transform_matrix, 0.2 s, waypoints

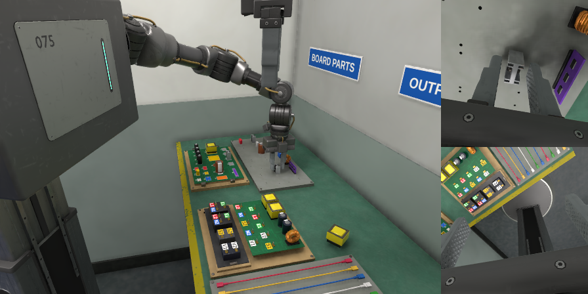R 457 8 488, 0 0 -100, 0 -100 0, 110. L 475 547 34, 0 0 -100, 92 38 0, 30. Base. Camera 473 -439 564, -20 89 -42, 98 20 -3
right matrix: 1.000 0.000 0.000 0.457 0.000 -1.000 0.000 0.008 0.000 0.000 -1.000 0.488; gripper: 0.110
left matrix: -0.384 0.923 -0.001 0.475 0.923 0.384 -0.004 0.547 -0.004 -0.003 -1.000 0.034; gripper: 0.030
base: 0.000 0.000 0.000

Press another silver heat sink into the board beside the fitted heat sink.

right matrix: 1.000 0.000 0.000 0.457 0.000 -1.000 0.000 0.008 0.000 0.000 -1.000 0.489
left matrix: -0.391 0.920 0.003 0.475 0.920 0.391 -0.001 0.547 -0.003 0.003 -1.000 0.029
